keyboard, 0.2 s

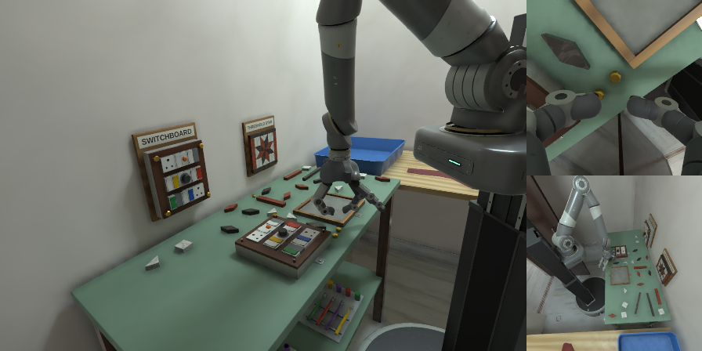R 204 403 757, 0 100 0, 99 0 14, 25, tips 0 -25 157, 30 124 157, 0 23 160, -30 125 157. Base. Camera 1291, -2 33 94, 100 8 0

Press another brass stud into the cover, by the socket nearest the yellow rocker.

> d1 f10 s1 x1
